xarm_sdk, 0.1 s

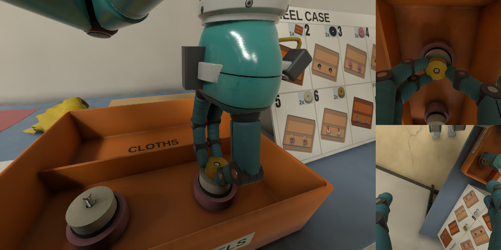R 293 -82 343, 0 0 -100, 0 100 0, 126, tips 0 -75 146, 12 74 147, -12 74 147. L 288 130 69, 0 1 -100, -50 -87 -1, 17, tips 0 17 144, 12 -20 146, -12 -14 146. Base. Head 45 30. Camera 172 64 202, 61 61 -50, 71 -71 0
right.set_servo_cartesian([292.5, -82.5, 343.0, -179.9, 0.0, 179.9])
right.set_gripper_position(850)
right.move_thumb(0.0, -74.9, 145.6)
right.move_index(11.5, 73.6, 146.7)
right.move_middle(-11.5, 73.6, 146.7)
left.set_servo_cartesian([288.3, 129.6, 68.8, -179.5, 0.2, -30.1])
left.set_gripper_position(115)
left.move_thumb(0.0, 17.0, 144.4)
left.move_index(11.5, -20.1, 146.0)
left.move_middle(-11.5, -14.3, 145.7)
base.move(0.0, 0.0, 0.0)
head.move(45.0, 30.0)

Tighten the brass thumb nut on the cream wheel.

right.set_servo_cartesian([293.2, -82.7, 342.7, -180.0, 0.0, 179.9])
left.set_servo_cartesian([289.0, 128.9, 67.8, -179.5, 0.1, -33.1])
left.set_gripper_position(14)
left.move_thumb(0.0, -12.4, 128.5)
left.move_index(11.5, 9.9, 131.0)
left.move_middle(-11.5, 4.1, 137.7)
